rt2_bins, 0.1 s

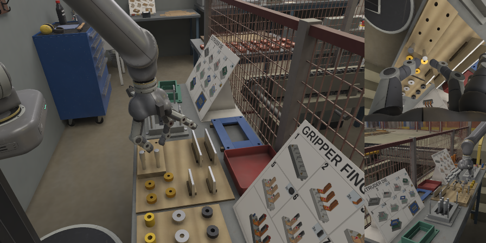R 465 -150 987, 5 2 -100, 95 30 5, 21, tips 0 -23 176, 30 124 157, 0 21 178, -30 125 157. Base. Camera 340 -745 1427, 29 80 -53, 93 -36 -4

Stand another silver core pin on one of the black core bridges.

0 128 129 121 128 128 128 219 128 128 128 128 128 128 128 128 128 128 128 128 128 128 128
